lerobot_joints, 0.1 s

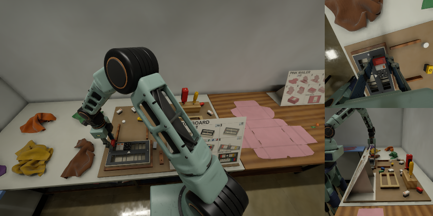R joints -36 47 20 95 -23 42 -22, 371 406 123, 1 0 -100, 100 -1 1, 43. Torso joints 423. Base. Camera -1 129 780, 69 -5 -72, -8 -100 0
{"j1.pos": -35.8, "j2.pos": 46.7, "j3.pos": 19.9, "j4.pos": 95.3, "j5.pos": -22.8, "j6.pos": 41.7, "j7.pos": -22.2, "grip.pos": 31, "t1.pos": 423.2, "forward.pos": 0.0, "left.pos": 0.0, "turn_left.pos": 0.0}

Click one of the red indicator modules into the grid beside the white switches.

{"j1.pos": -36.3, "j2.pos": 48.0, "j3.pos": 19.8, "j4.pos": 95.4, "j5.pos": -23.1, "j6.pos": 40.5, "j7.pos": -22.0, "grip.pos": 25, "t1.pos": 423.2, "forward.pos": 0.1, "left.pos": -0.1, "turn_left.pos": 0.0}
